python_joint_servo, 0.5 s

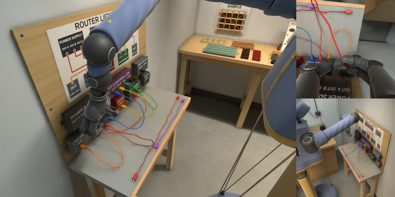R joints 100 -8 -113 85 -68 -1 96, 742 271 226, 22 -1 -98, 3 100 -1, 0, tips 0 -16 163, 15 0 159, -15 13 160. Torso joints 869. Base. Camera 331 683 768, 33 -74 -58, -91 -41 0
arm.servo_j([1.746, -0.145, -1.968, 1.489, -1.192, -0.018, 1.670])
arm.gripper.move(0.000)
arm.move_thumb(0.000, -0.016, 0.163)
arm.move_index(0.015, 0.000, 0.159)
arm.move_middle(-0.015, 0.013, 0.160)
torso.move(0.869)
base.move(0.000, 0.000, 0.000)

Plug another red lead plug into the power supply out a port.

arm.servo_j([1.724, -0.156, -1.989, 1.352, -1.164, 0.004, 1.558])
arm.move_thumb(0.000, 0.013, 0.139)
arm.move_index(0.015, -0.016, 0.147)
arm.move_middle(-0.015, -0.011, 0.147)
torso.move(0.868)
